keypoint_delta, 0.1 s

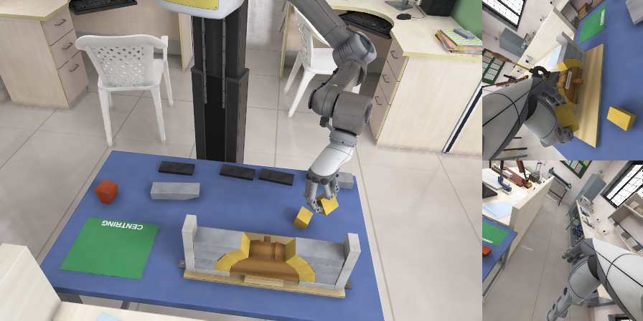R -646 303 985, 0 100 0, -39 0 -92, 104, tips 9 -10 133, 25 112 135, 7 113 135, -11 113 131. L 234 634 582, 22 95 -23, 76 -2 64, 42, tips 14 -20 134, 26 -78 135, 7 -79 135, -11 -47 60. Base. Camera 799, 3 66 75, 100 -4 0

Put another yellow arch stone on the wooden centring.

R499501500501499499501500499 L441494470517487485553485490t501477495i499511498m499511497r500500500 B500500500
